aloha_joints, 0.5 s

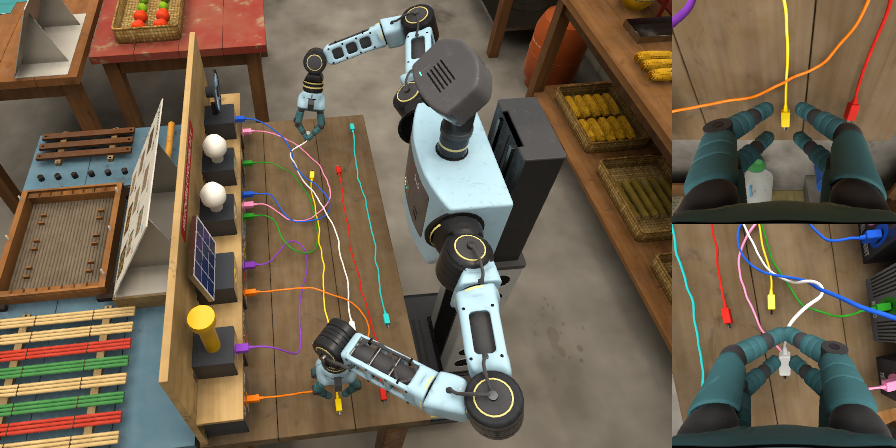R joints 57 110 -77 111 122 -62 -4, 338 -437 106, 16 41 -90, 98 -14 11, 0, tips 18 -4 129, 19 5 130, -19 12 130, -19 -11 131. L joints 93 92 -109 132 79 -79 41, 330 340 69, 0 0 -100, -100 -2 0, 21, tips 19 19 131, 19 -19 131, -19 -19 131, -19 19 131. Torso joints 655. Base. Camera 373 789 1229, -6 -61 -79, -100 10 0
[1.632, 1.614, -1.906, 2.298, 1.385, -1.370, 0.721, 0.19, 0.019, 0.019, 0.131, 0.019, -0.019, 0.131, -0.019, -0.019, 0.131, -0.019, 0.019, 0.131, 1.003, 1.927, -1.337, 1.930, 2.124, -1.089, -0.068, 0.00, 0.018, -0.004, 0.129, 0.019, 0.005, 0.130, -0.019, 0.012, 0.130, -0.019, -0.011, 0.131, 0.655, 0.000, 0.000, 0.000]

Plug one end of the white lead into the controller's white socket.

[1.632, 1.615, -1.906, 2.298, 1.385, -1.370, 0.720, 0.19, 0.019, 0.019, 0.131, 0.019, -0.019, 0.131, -0.019, -0.019, 0.131, -0.019, 0.019, 0.131, 0.994, 1.808, -1.199, 2.161, 1.918, -1.168, -0.047, 0.00, 0.018, 0.026, 0.105, 0.019, -0.039, 0.086, -0.019, -0.033, 0.090, -0.019, 0.036, 0.088, 0.655, 0.000, 0.000, 0.000]
